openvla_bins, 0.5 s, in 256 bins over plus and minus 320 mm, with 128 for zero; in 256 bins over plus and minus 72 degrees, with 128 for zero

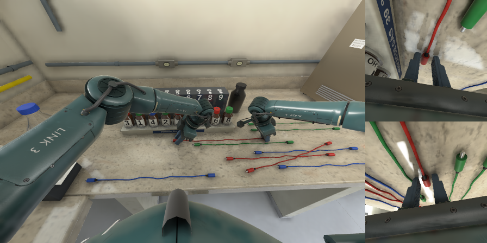R 400 76 591, 51 64 58, -4 -65 75, 23. L -24 86 576, -49 63 60, 4 70 -71, 23. Base. Camera 462, 0 -75 -66

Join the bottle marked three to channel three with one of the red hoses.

128 128 128 128 128 128 3 128 128 128 128 128 128 3 128 128 128
